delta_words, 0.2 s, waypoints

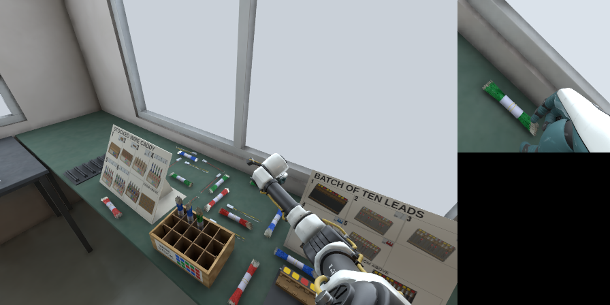R 203 619 655, -2 100 -2, 43 3 90, 19, tips 15 23 124, 15 71 126, 6 43 74, -10 40 66, -22 39 60. Base. Head -40 32. Camera 1466, 1 55 83, 100 -2 0

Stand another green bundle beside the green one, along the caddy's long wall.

R right 21 up 6 away 10 cw 5 tipright 1 open 1t500500500i500500500m500500500r500501499l500500500 E501500
